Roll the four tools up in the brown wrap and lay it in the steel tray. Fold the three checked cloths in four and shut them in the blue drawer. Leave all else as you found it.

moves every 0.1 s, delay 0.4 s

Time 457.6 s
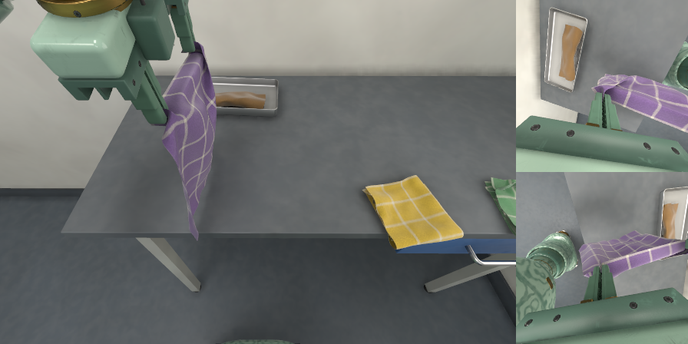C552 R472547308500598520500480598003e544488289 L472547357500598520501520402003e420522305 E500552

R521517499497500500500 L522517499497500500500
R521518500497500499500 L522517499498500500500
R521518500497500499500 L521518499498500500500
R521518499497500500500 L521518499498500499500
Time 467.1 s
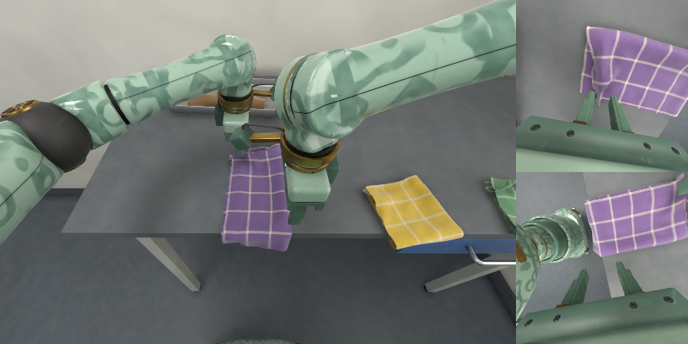C552 R518589302499600500500500600050e586513301 L490605351500600500501500400026e432553307 E500552

R546496503500500499500 L500510500
R540496503 L500505499
R532496502 L500503500
R519498501
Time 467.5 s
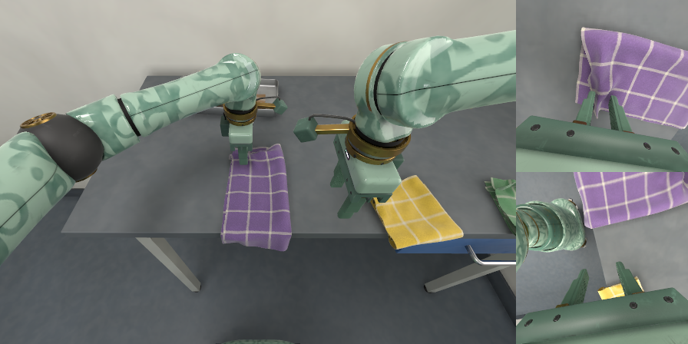C552 R539587303499600500500500600050e606515290 L492612351500600500501500400026e435557306 E500552

L500501500
hold
hold
R500499499
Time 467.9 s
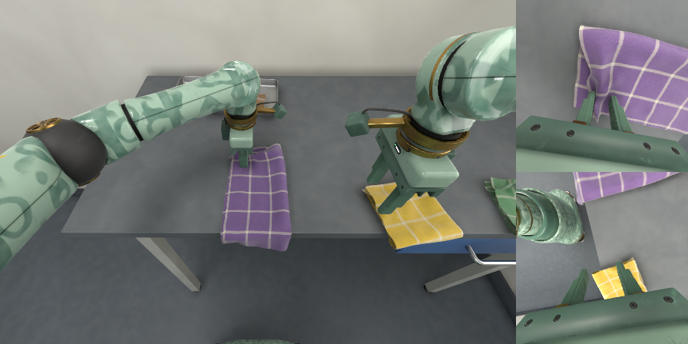C552 R554586304499600500499500600050e620518278 L492615351500600500501500400026e435559306 E500552

hold
hold
hold
hold
L499501499
